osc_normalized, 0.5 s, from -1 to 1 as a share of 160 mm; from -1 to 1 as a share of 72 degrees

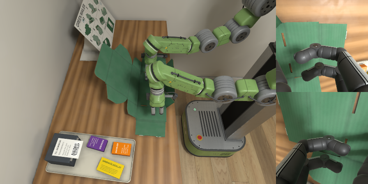R 573 -126 32, 1 -36 -93, 0 93 -36, 66, tips 18 25 94, 18 106 125, -18 105 127, -18 22 98. L 538 233 59, -9 29 -95, 9 96 28, 63, tips 18 -25 94, 18 -104 128, -18 -104 128, -18 -22 97. Base. Camera 625 634 867, 1 -55 -83, -100 -2 0

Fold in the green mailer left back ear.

[0.000, 0.000, 0.000, 0.000, 0.000, 0.000, 0.20, 0.000, 0.000, 0.000, 0.000, 0.000, 0.000, 0.000, 0.000, 0.000, 0.000, 0.000, 0.000, 0.208, 0.516, -0.097, -0.089, -0.056, 0.010, -0.02, 0.000, 0.000, 0.000, 0.000, 0.007, 0.012, 0.000, 0.000, 0.000, 0.000, 0.000, 0.000, 0.000, 0.000, 0.000]
